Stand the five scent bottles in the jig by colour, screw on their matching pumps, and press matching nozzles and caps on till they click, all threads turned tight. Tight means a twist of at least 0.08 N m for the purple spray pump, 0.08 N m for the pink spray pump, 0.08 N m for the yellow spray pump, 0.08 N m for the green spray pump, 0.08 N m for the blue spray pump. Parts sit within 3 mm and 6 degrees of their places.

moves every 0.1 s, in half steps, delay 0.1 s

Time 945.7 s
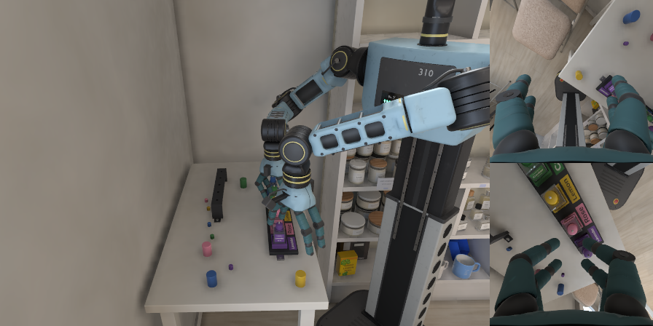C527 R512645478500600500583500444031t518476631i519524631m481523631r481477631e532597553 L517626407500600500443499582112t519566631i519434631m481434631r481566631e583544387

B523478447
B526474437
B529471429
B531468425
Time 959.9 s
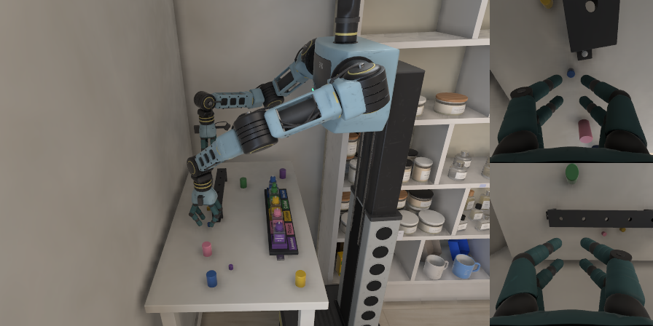C527 R454645558500600500500500400025t518479631i519521631m481520631r481480631e522598594 L455677487500600500598500481025t519521631i519479631m481479631r481521631e500578442

L502534498
L502532498t500495500i500505500m500504500
L502522498t500497500i500504500m500504500r500496500
Lt500497499i500504499m500503499r500497499
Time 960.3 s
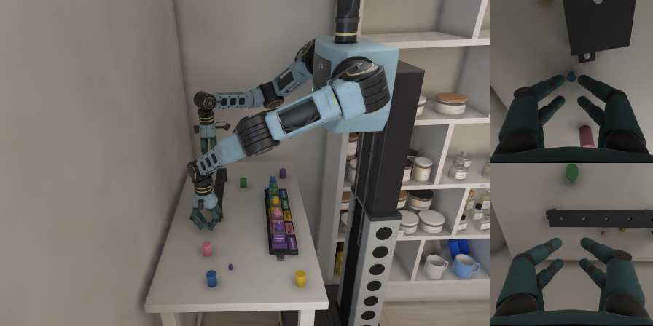C527 R454645558500600500500500400025t518479631i519521631m481520631r481480631e522598594 L455681487500600500598500481016t519516631i519484631m481483631r481517631e501581445

L502502498t500494498i500509497m500509498r500491498
Lt500498499i500503499m500502499r500498499
Lt500495498i500508497m500506498r500494498
Lt500491497i500513495m500510496r500490496
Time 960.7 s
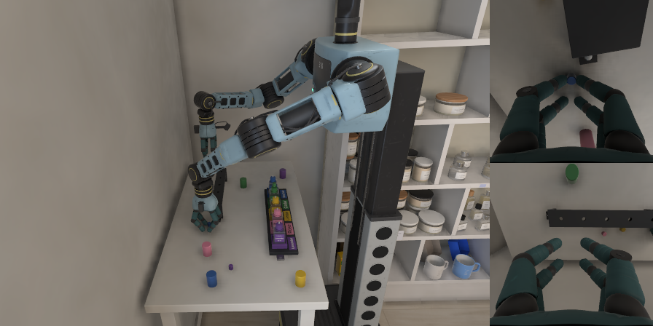C527 R454645558500600500500500400025t518479631i519521631m481520631r481480631e522598594 L455683487500600500598500481011t519514630i519487631m481489629r481512629e502583446

Lt500490496i500515493m500511495r500489495
L502496498i500515493m500509496
L502480498i500516493
L504460499
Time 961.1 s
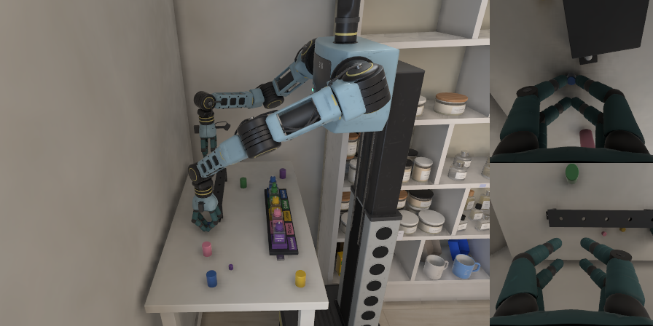C527 R454645558500600500500500400025t518479631i519521631m481520631r481480631e522598594 L455683487500600500598500481009t519512630i519488630m481494627r481506627e502583446

L511432504500498500500
L523410508
L541398522500496500500
L559396535500494500500e479420472
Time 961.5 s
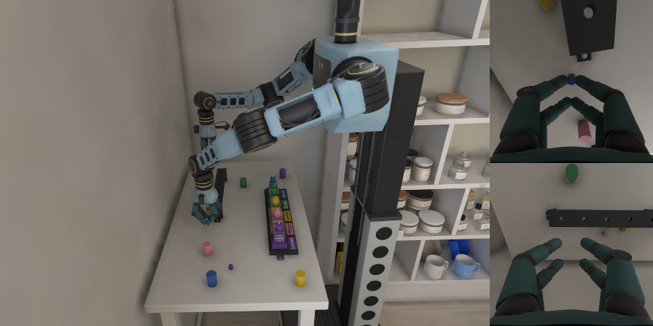C527 R454645558500600500500500400025t518479631i519521631m481520631r481480631e522598594 L457672488499600500598501482008t519512630i519488630m481494627r481506627e498572439

L579410549500494500500e486426485
L593426558500492498500e489442504
L604444566500492498500e493458519
L610458569500492498500
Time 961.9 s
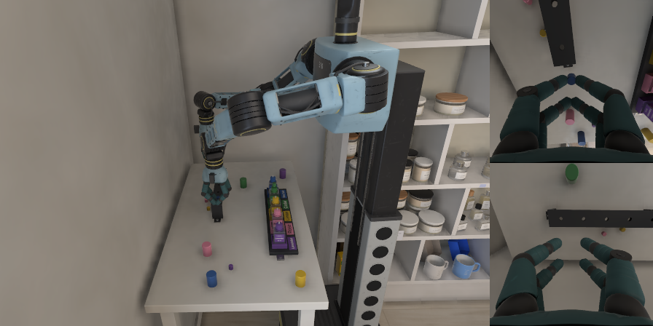C527 R454645558500600500500500400025t518479631i519521631m481520631r481480631e522598594 L469657497499600500599501486008t519512630i519488630m481494627r481506627e496561437

L611470571500494498500
L613478573500494498500
L615488574500492498500
L615492574500492500500
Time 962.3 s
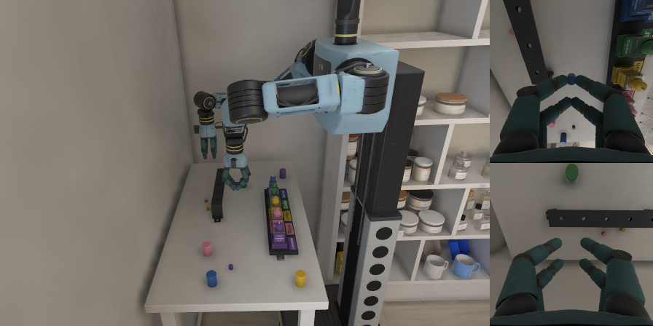C527 R454645558500600500500500400025t518479631i519521631m481520631r481480631e521598594 L487652509499600500599501489008t519512630i519488630m481494627r481506627e495558445

L615498574500492500500
L613502573
L606508568502496498500
L595512560502496498500e521546555
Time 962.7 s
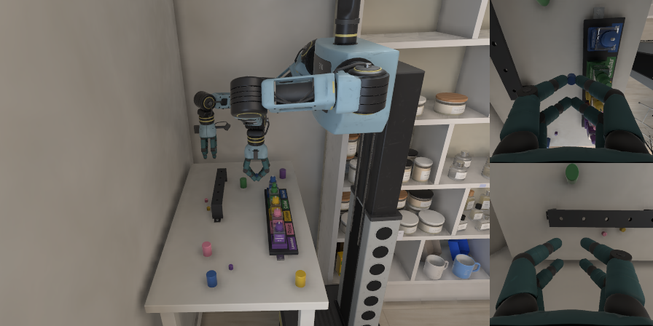C527 R454645558500600500500500400025t518479631i519521631m481520631r481480631e521598594 L503652520499600499600501493008t519512630i519488630m481494627r481506627e496559454

L575514546e520556536
L554514530e517556519
L530510516e511538508
Le506522503
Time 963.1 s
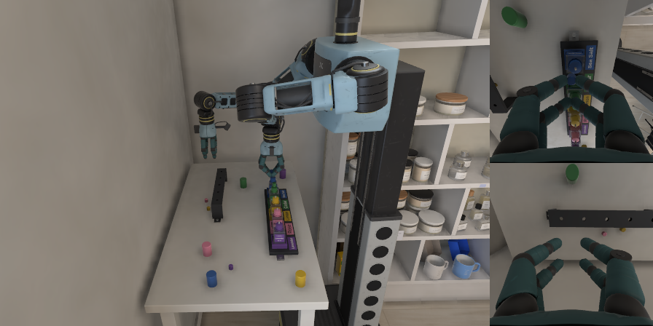C527 R455645558500600500500500400025t518479631i519521631m481520631r481480631e521598594 L517655530500600500600500495008t519512630i519488630m481494627r481506627e500568462

L506502501
hold
hold
hold
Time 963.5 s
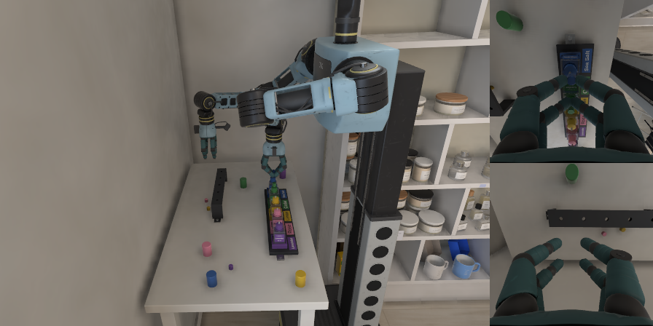C527 R454645558500600500500500400025t518479631i519521631m481520631r481480631e521598594 L518655530500600500600500495008t519512630i519488630m481494627r481506627e500569462

L500502500498498498500
L498506500
L498512500
L500516500500500498500
L502516498
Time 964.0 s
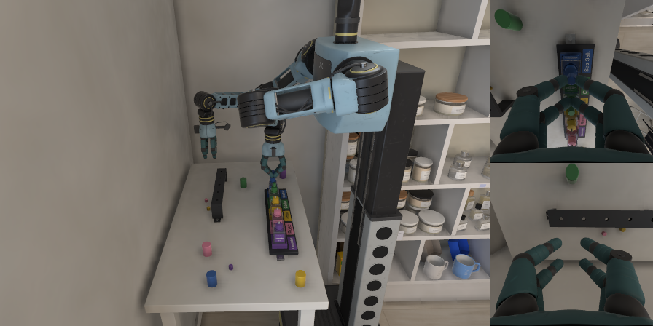C527 R454645558500600500500500400025t518479631i519521631m481520631r481480631e521598594 L517656530501600499600499496008t519512630i519488630m481494627r481506627e501570463

L502512498
hold
hold
hold
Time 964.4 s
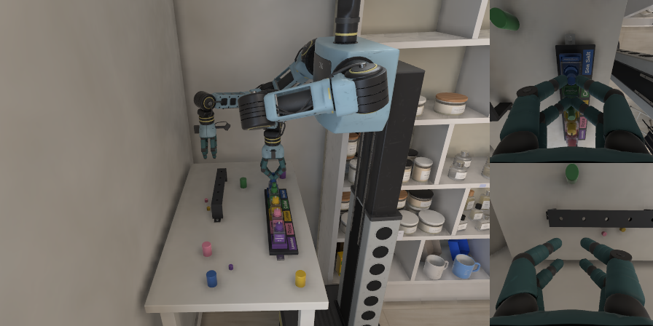C527 R454645558500600500500500400025t518479631i519521631m481520631r481480631e521598594 L517659530502600500600498496008t519512630i519488630m481494627r481506627e501572463

R497508483500502500500 L502500498t500493497i500512495m500505498r500495498
R490520466500504500500 Lt500498499i500504498m500502499r500498499
R480544443500506500500 Lt500501500i500499500m500499500r500501500
R475566426500510502500 L501498496t500503500i500497500m500497500r500503500
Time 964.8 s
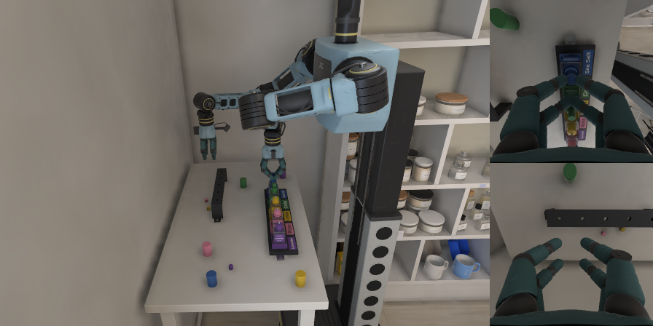C527 R454647556500600500499500400025t518479631i519521631m481520631r481480631e521598592 L517659531502600500600498496009t519513630i519487630m481494628r481506627e501572463

R471590415500514502500 L501482496t500503500i500497500m500497500r500503500
R469600411500516502500 L499462494500498500500t500501500i500499500m500499500r500501500
R471602415500516502500 L493446472500488500500t500504500i500496500m500493501r500506501
R475596424500514502500 L482442444500474500500t500504500i500495500m500491502r500509502
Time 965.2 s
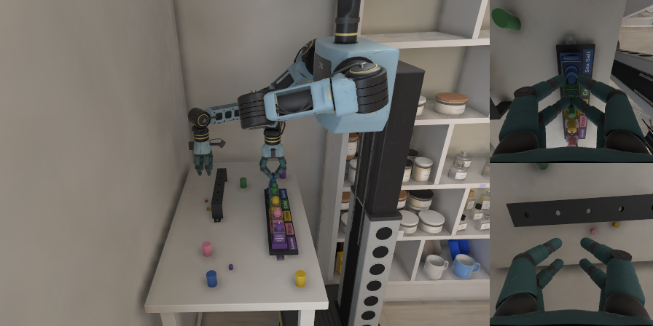C527 R449660544501600500492500400025t518479631i519521631m481521631r481479631e516601580 L517656530501600500600499496015t519516630i519484630m481491628r481509628e501570462

R482580442500510502500 L467460411500458500500t500504501m500491503r500509503
R487560459500506502500 L459482387500446502500i500497501m500493503r500507503
R494536477 L454506374500434500500t500502501r500505502
L452520371498428500500t500501500m500497501
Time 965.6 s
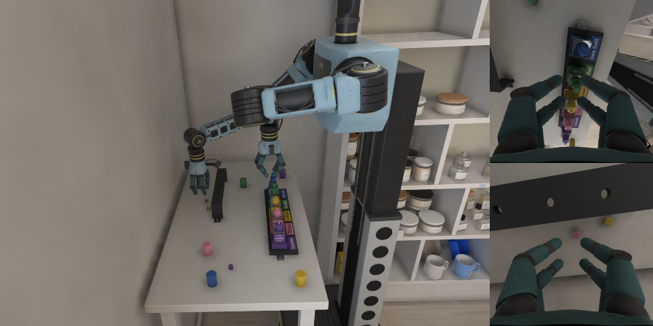C527 R445675533501600500485500401025t518479631i519521631m481521631r481479631e511601565 L511649516501600501598499520024t519520631i519480631m481481631r481518631e496564444

L452530371498422500500m500498500
L454534374498420502500
L454536374498416502500
L456538374498414502500
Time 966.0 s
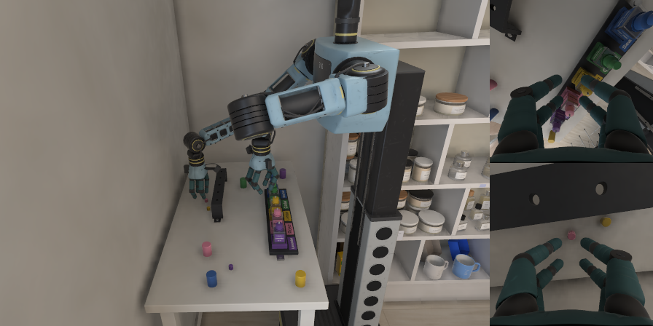C527 R444676532500600500485500401025t518479631i519521631m481521631r481479631e511601564 L504653497501600501583499555026t519521631i519479631m481479631r481520631e497564429

L454540372498414500500
L454542374500416500500
L453544376498418502500
L455546378498420502500
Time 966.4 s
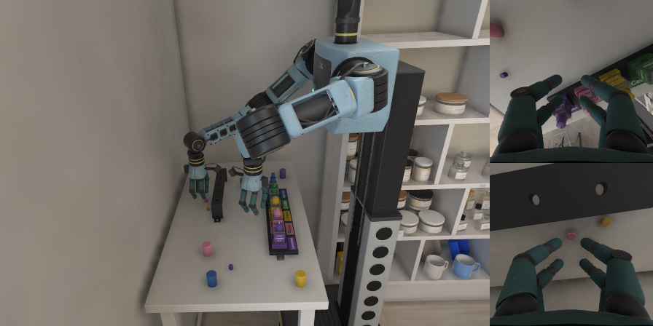C527 R444676532500600500485500401025t518479631i519521631m481521631r481479631e511601564 L496660476501600501547499588026t519521631i519479631m481479631r481521631e504566410

L455548378498424502500
L455548380498430502500
L458548387498440502500
L461544399500450502500e530510471
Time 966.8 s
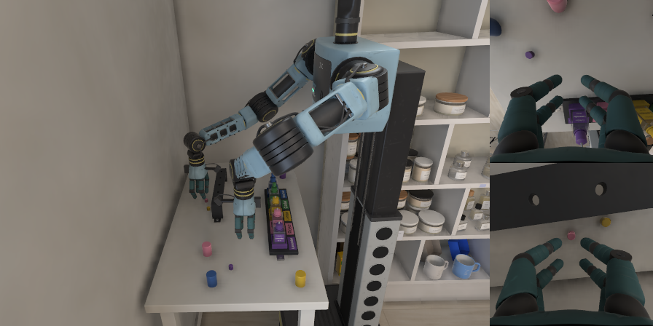C527 R444676532500600500485500401025t518479631i519521631m481521631r481479631e511601564 L488668456500600500504500600026t519521631i519479631m481479631r481521631e512568398

L471540422500464502500e517508485
L479532445500476502500
L489520470
L496508487498494500500
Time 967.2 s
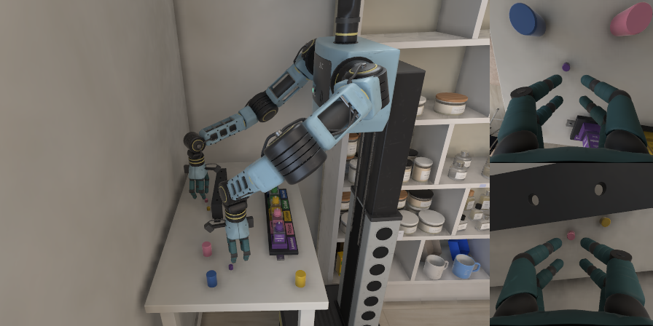C527 R444676532500600500485500401025t518479631i519521631m481521631r481479631e511601564 L483675441500600500480500598026t519521631i519479631m481479631r481521631e517570394

hold
hold
hold
hold
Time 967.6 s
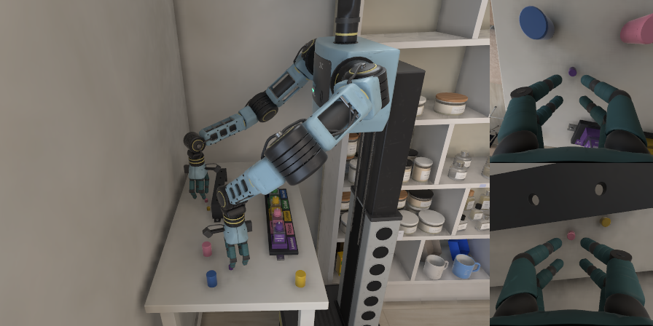C527 R444676532500600500485500401025t518479631i519521631m481521631r481479631e511601564 L482676439500600500477500597026t519521631i519479631m481479631r481521631e517570394

hold
L501498504
R504500503
hold
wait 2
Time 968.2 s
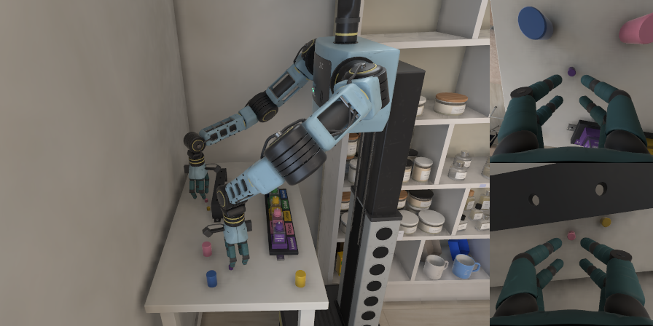C527 R444677532500600500485500401025t518479631i519521631m481521631r481479631e511601564 L482676439500600500477500597026t519521631i519479631m481479631r481521631e517570394

R502512500
R502524500t500506500i500494500m500495500r500505500
R502534500
R502532500t500506500i500494500m500495500r500505500
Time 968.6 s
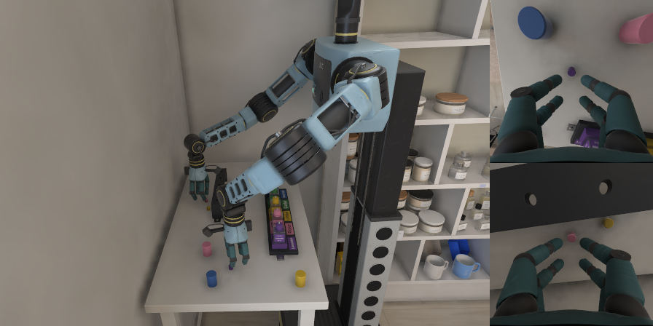C527 R444679532500600500485500401020t518482631i519518631m481519631r481481631e511601563 L482676440500600500477500597026t519521631i519479631m481479631r481521631e517570394

R502522500t500506500i500494500m500495500r500505500
Rt500505500i500494500m500495500r500505500
Rt500501500i500499500m500495500r500505500
Rt500504498i500493497m500495498r500505498
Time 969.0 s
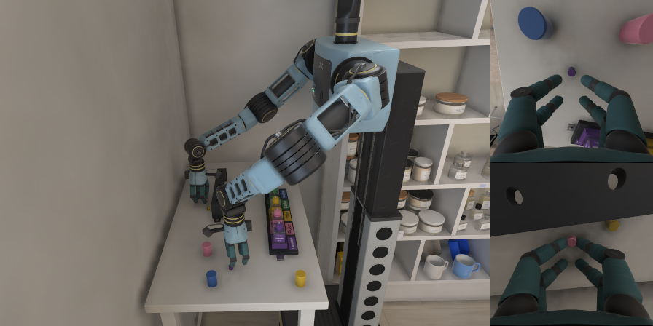C527 R444683532500600500485500401011t518487632i519514632m481512631r481488631e510600560 L482676439500600500477500597026t519521631i519479631m481479631r481521631e517570394

Rt500508496i500486494m500490495r500510495
R504496503t500511495i500482491m500487493r500513493
R504480501500498500500i500483492m500490495r500510495
R506460499500494500500t500509496i500484493m500493497r500506497
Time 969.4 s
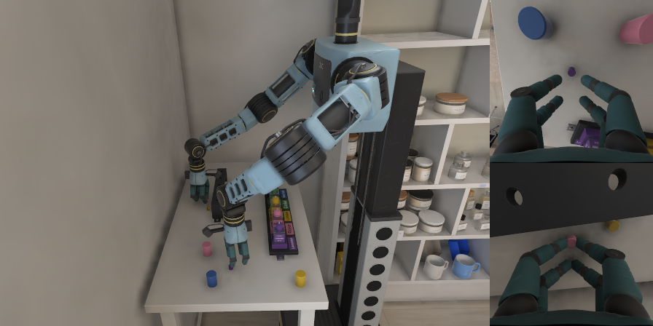C527 R444683532500600500485500401008t518488631i519513631m481506628r481494628e510600560 L482676439500600500477500597026t519521631i519479631m481479631r481521631e517570394

R514430492500482500500t500506498i500490496m500498500r500501500
R523408486500470500500m500499500
R542398469500458500500t500507498i500489496m500497499r500503499
R561402454500448500500t500508497i500487495m500495498r500505498
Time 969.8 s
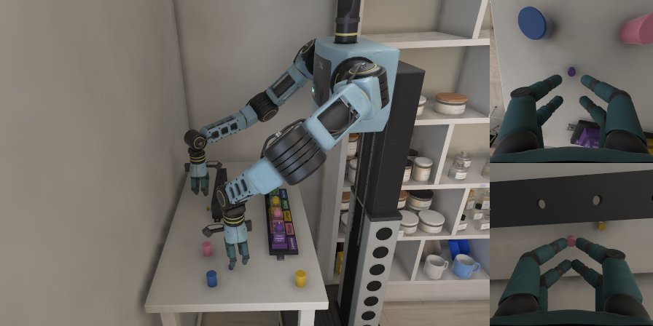C527 R447669529499600500499500400009t518488631i519513631m481507629r481493629e513602569 L482676440500600500477500597026t519521631i519479631m481479631r481521631e517570394

R580414439500440498500t500509496i500485494m500494497r500506497
R594430430500434498500t500510496i500484493m500492496r500508496
R602446421500430498500t500511496i500482492m500491496r500509496
R606458418500428498500
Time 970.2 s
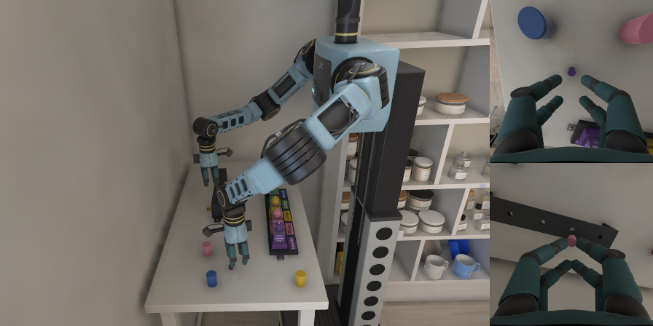C527 R459658520499600500529501404008t518489631i519513631m481506628r481494628e515603573 L482676440500600500477500597026t519521631i519479631m481479631r481521631e517570394

R607468414498424498500e495498493
R609478414498424498500e488492490
R611484414498422498500e485492479
R611490414500424498500
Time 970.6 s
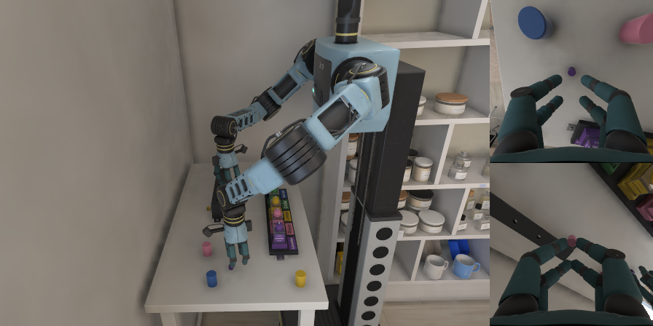C527 R478652504499600500570501428008t518489631i519513631m481506628r481494628e514603572 L482676439500600500477500597026t519521631i519479631m481479631r481521631e516570394

R611494412500426498500
R611496412500428498500
R611500412498432498500e484492444
R609504416498438498500e485490438
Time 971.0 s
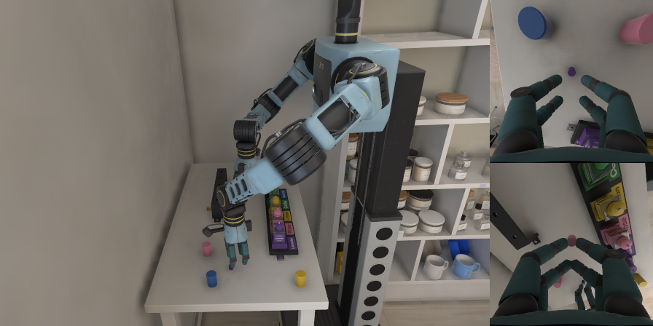C527 R494652492499600501591501458008t518489631i519513631m481506629r481494628e514603566 L482676439500600500477500597026t519521631i519479631m481479631r481521631e516570394

R602508421498446500500
R592510429498456500500
R573512444498468500500
R551514463500478500500
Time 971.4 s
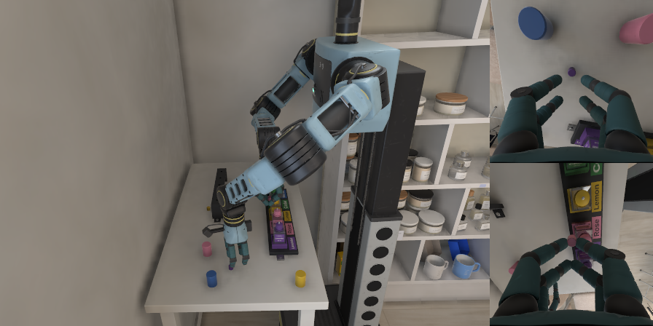C527 R511653478500600500599500488008t518489631i519513631m481506629r481494628e512602556 L482676439500600500477500597026t519521631i519479631m481479631r481521631e516570394

R530510481t500509496i500484493m500494497r500506497
Rt500505498i500489496m500499499r500502499
Rt500504499i500491497m500501500r500499500
Rr500501500
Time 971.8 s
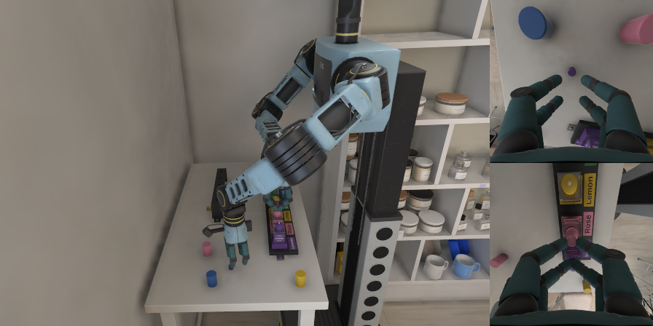C527 R515655475499600500600501495009t518488631i519513631m481507629r481494629e514603551 L482676439500600500477500597026t519521631i519479631m481479631r481521631e516570394

Rm500499500r500501500
Rt500506498
R502502500498500498500
R502504498
R502510498498500498500
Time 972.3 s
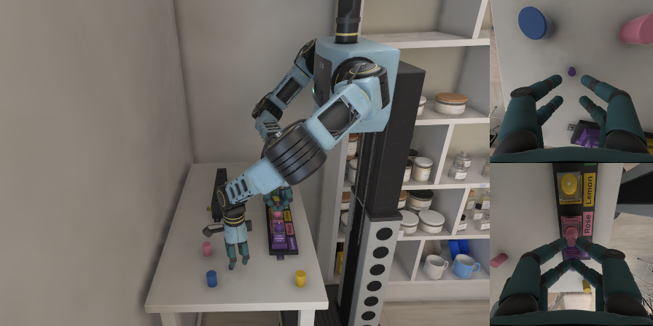C527 R516655475500600500600500495009t518488631i519513631m481507629r481493629e514603551 L482676439500600500477500597026t519521631i519479631m481479631r481521631e516570394

R502514498
R502518500
R502518502
R502512502
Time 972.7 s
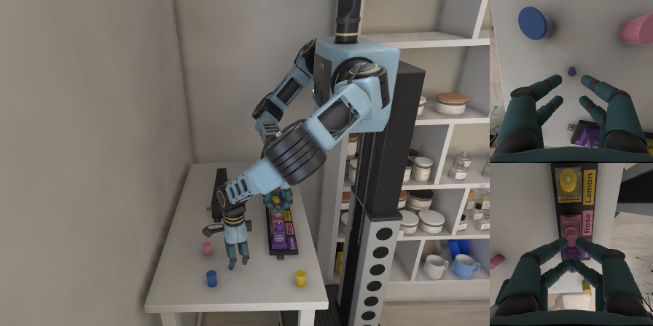C527 R516658474501600500600499495009t518488631i519513631m481507629r481493629e515604551 L482676439500600500477500597026t519521631i519479631m481479631r481521631e516570394

R502506502
hold
Ri500490496m500498499r500502499
Rt500507497i500488495m500496498r500504498
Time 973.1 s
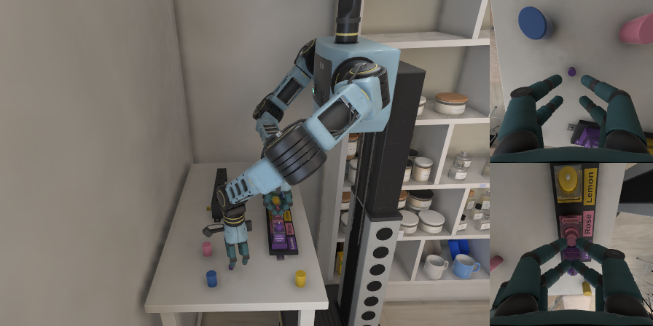C527 R516659474501600500600499495008t518488631i519513631m481507629r481493629e515604551 L482676439500600500477500597026t519521631i519479631m481479631r481521631e516570394

Rt500508497i500487495m500495498r500505498
Rt500506498i500490496r500504498 L502500502
Rt500502500i500496499m500499500r500501500 L502512502
Rt500499500i500501500m500502500r500498500 L500526502502500502500t500495500i500506500m500505500r500495500
Rt500497500i500503500m500504500r500496500 L500536502
R502498502t500495500i500505500m500506500r500494500 L500536502t500495500i500506500m500505500r500495500
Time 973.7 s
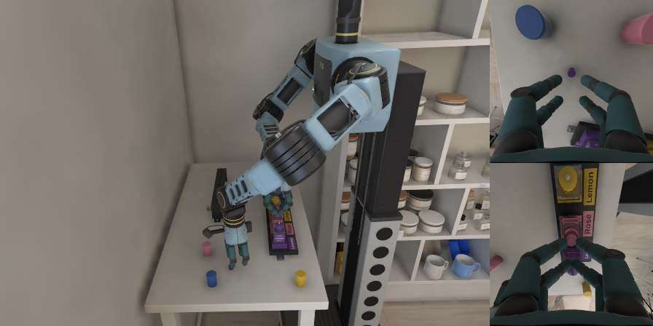C527 R516659474501600500600499495010t518488632i519513631m481507629r481493629e515604551 L482678440500600500477500597024t519520631i519480631m481480631r481520631e516571395

R502482502t500493499i500506499m500508501r500492501 L502524502500500500500t500495500i500506500m500505500r500495500
R497462506500502500500t500495500i500505500m500508502r500492502 Lt500495500i500506500m500505500r500495500
R472454521500512500500t500496500i500504500m500508502r500492502 Lt500495500m500505500r500495500
R442458542500526500500i500502500m500506501r500494501 Lt500498499i500505498m500503499r500497499
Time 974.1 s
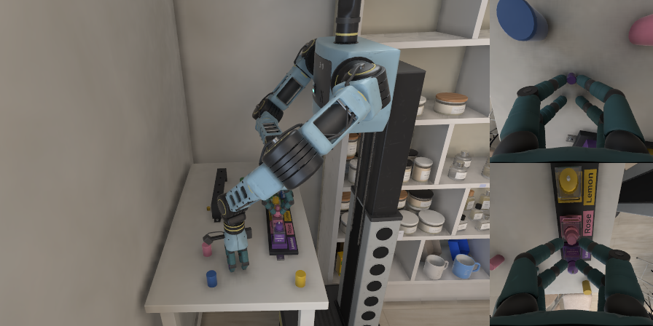C527 R515655474501600499600499494023t518481631i519520631m481516630r481484630e513603551 L481683440500600500477500597011t519514631i519487632m481487631r481513631e516574397

R410470561500542500500 Lt500494497i500511495m500508496r500492496
R393478572500552500500 L502496502t500491495i500517491m500513493r500487493
R384486577500562500500 L502482502t500490495m500512494r500488494
R384492579500570500500 L505460505t500489496i500517493m500509496r500491496
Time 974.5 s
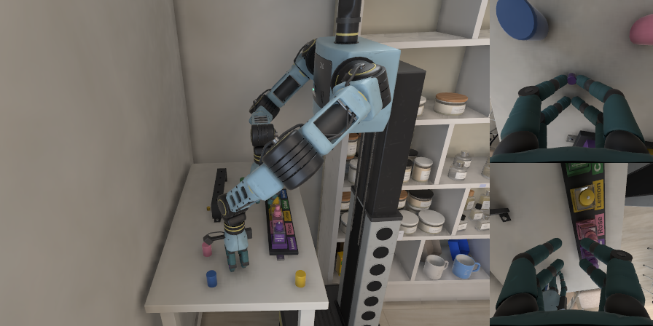C527 R503651482501600499597499475026t518479631i519521631m481520631r481480631e511601558 L482683440500600500477500597009t519513631i519488631m481493628r481506628e516574397

R384498579502574500500r500499500 L518434511i500516493
R384502579502578500500 L537416521
R384508577502580502500 L559408533
R386514577502580502500 L578410543
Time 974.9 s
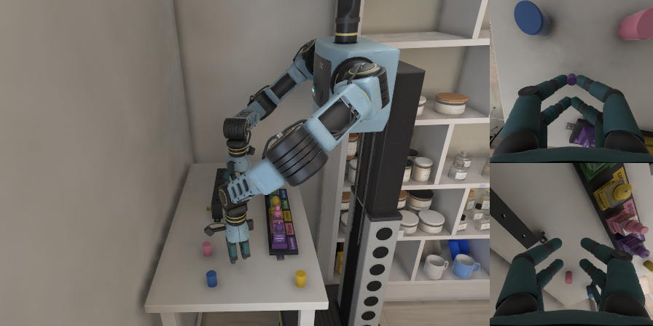C527 R483650494502600499579498439026t518479631i519521631m481521631r481479631e510599566 L484674441499600500477500597008t519513631i519488631m481494628r481506628e518570393

R386526577502580502500 L592418551
R389538573502578502500 L601426557e511478486
R396556569502574502500 L609436560
R407574563502570502500 L611446563
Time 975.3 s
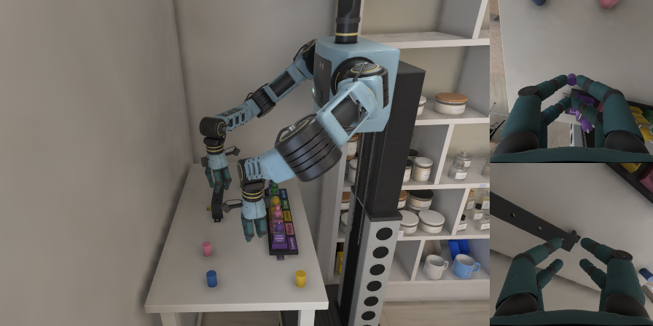C527 R464654507501600499543499410026t518479631i519521631m481521631r481479631e509598569 L497660448499600500477499597008t519513631i519488631m481494628r481506628e522565388

R428592550502562502500 L609460560
R449600535502552502500 L600476555
R472590521502538502500 L576498542
R488572510500526502500 L552516528
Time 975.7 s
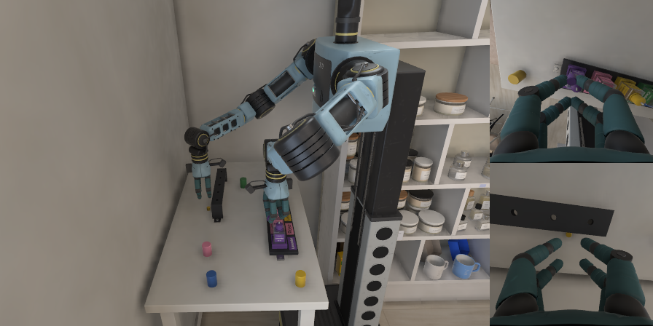C527 R450667516502600500507500400026t518479631i519521631m481521631r481479631e508598563 L514653458499600500477500597008t519513631i519488631m481494628r481506628e520566389

R497544504 L528518515
R502522500500506502500
hold
hold
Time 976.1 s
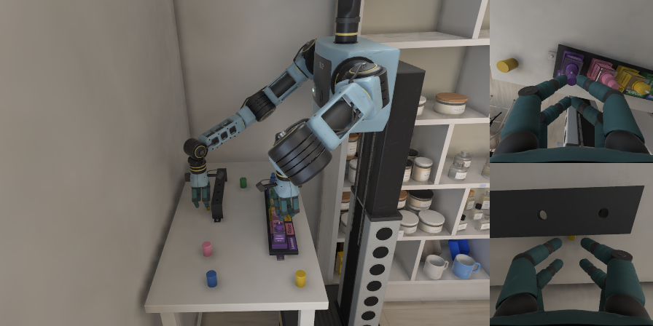C527 R448677517501600499496500400026t518479631i519521631m481521631r481479631e508598558 L521655462500600500477500597008t519513631i519488631m481494628r481506628e518569392

hold
hold
L498504500
L496508499
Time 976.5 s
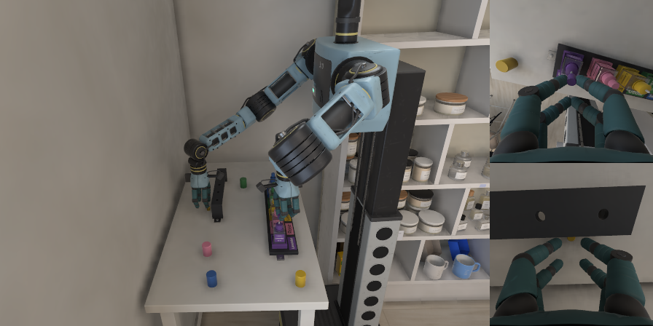C527 R448677517501600500496500400026t518479631i519521631m481521631r481479631e508598558 L521655462500600500477500597008t519513631i519488631m481494628r481506628e518569392

L496512499
L500516500
L502516500
L502514500e495502505
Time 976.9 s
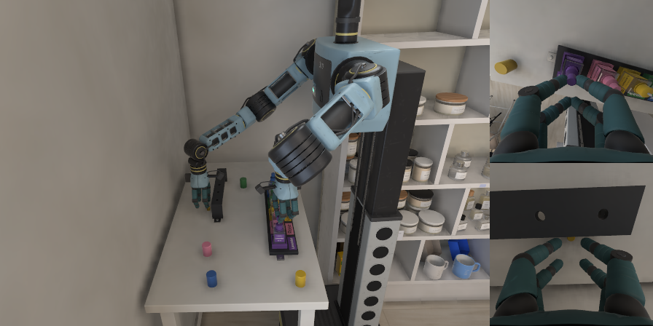C527 R448677517501600500496500400026t518479631i519521631m481521631r481479631e508598558 L520657462500600500477500597008t519513631i519488631m481494628r481506628e518570392

L502508502
L502504502500500500500
hold
hold
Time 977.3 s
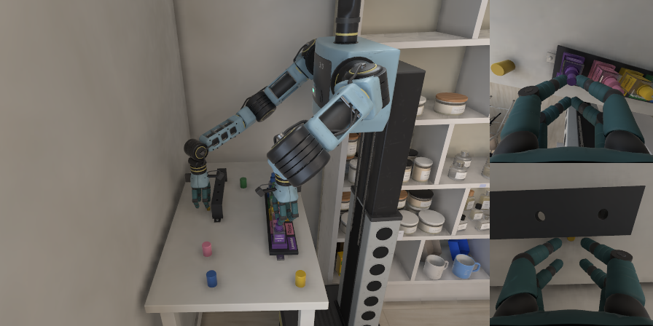C527 R448677517501600500496500400026t518479631i519521631m481521631r481479631e508598558 L520659462500600500477500597008t519512631i519488631m481494628r481506628e518570393

hold
R502510502502500502500 Lt500495498i500509497m500504498r500496498
R502524502t500505500i500495500m500495500r500504500 Lt500499500i500499500m500499500r500499500
R502532502 Lt500502500i500498500m500498500r500502500
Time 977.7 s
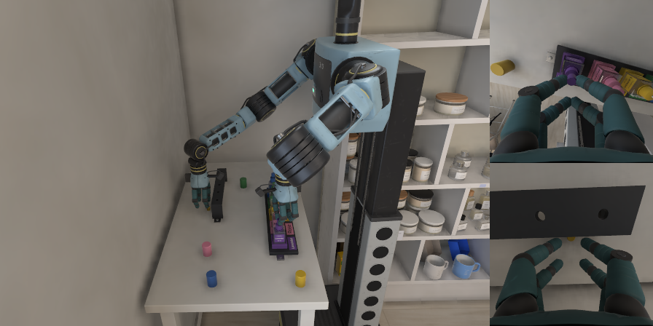C527 R448677517501600500496500400026t518479631i519521631m481521631r481479631e508598557 L520659462500600500477500597008t519513631i519488631m481494628r481506628e518570393

R502532502t500505500i500495500r500504500 L502496500t500504500i500496500m500496500r500504500
R502520500t500505500i500495500m500495500r500504500 L502480500t500505500m500496500r500505500
Rt500505500i500495500m500496500r500504500 L499460496t500500499i500501500m500501500r500501500
R504502501t500505500i500495500m500495500r500504500 L488450467t500506500i500493500m500490502r500510502
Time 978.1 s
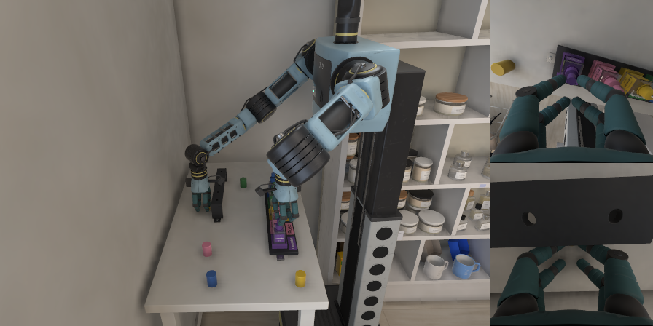C527 R448683517500600500496500400014t518485631i519516631m481516631r481483631e508598554 L520658462500600500477500597016t519516631i519484631m481490628r481509628e518570393

Rt500501500i500499500m500496500r500504500 L473450434m500489502r500511502
Rr500504500 L459458401m500489502r500511502
R504496501t500504498i500494498m500497499r500503499 L450466385m500493501r500507501
R504480501500496500500t500509496i500487495m500492496r500508496 L445474376
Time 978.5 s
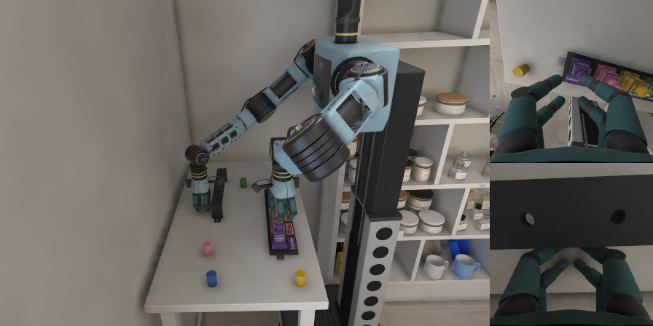C527 R448683517500600500496500400011t518487632i519514632m481510631r481488631e509598553 L515650450500600501477499597028t519522631i519478631m481480630r481520630e532561381

R504458503500492500500t500512495i500482492m500486493r500513494 L444476374t500501500
R508428501500480500500i500482492 L444480372
R514404501500468500500m500491496 L446480374
R527386495500452500500 L449486379
